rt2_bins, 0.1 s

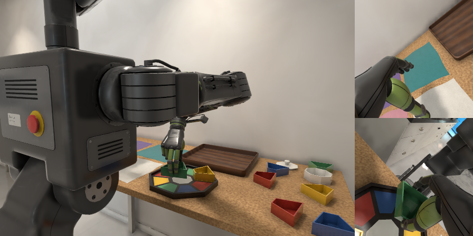R 387 -76 95, 0 0 -100, -97 -26 0, 68, tips 15 5 125, 24 88 125, 7 88 125, -10 43 56, -22 42 51. L 546 197 210, 0 0 -100, -100 0 0, 96, tips 15 12 123, 21 -106 124, 4 -106 125, -13 -107 122, -28 -104 102. Base. Camera -263 -453 386, 86 49 -14, 50 -87 1

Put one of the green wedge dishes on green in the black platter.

0 126 131 128 128 128 114 113 128 128 128 128 128 128 128 128 128 128 128 128 128 128 128 128 128 128 128 128 128 0 128 128 128 128 128 128 128 128 128 128 128 128 128 128 128 128 128 128
